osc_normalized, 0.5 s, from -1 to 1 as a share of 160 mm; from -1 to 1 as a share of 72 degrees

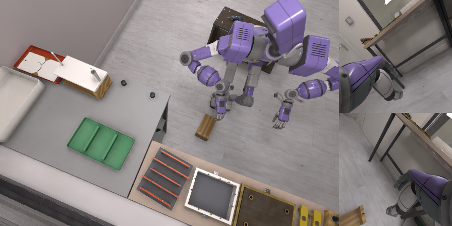R 381 -153 564, 8 -6 -100, 93 35 5, 60, tips 15 9 125, 21 84 126, 4 84 126, -13 85 122. L 360 248 547, 34 -1 -94, -94 5 -34, 40, tips 15 -19 124, 21 -74 125, 4 -74 125, -12 -75 122. Base. Camera 888 -420 1721, -35 -5 -94, -22 98 3

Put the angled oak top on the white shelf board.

[0.000, 0.000, 0.000, 0.000, 0.000, 0.000, -0.25, 0.000, 0.000, 0.000, 0.000, 0.000, 0.000, 0.000, 0.000, 0.000, 0.000, 0.000, 0.000, 0.000, 0.000, 0.000, 0.000, 0.000, 0.000, 0.16, 0.000, 0.000, 0.000, 0.000, 0.000, 0.000, 0.000, 0.000, 0.000, 0.000, 0.000, 0.000, -0.007, 0.224, 0.018]
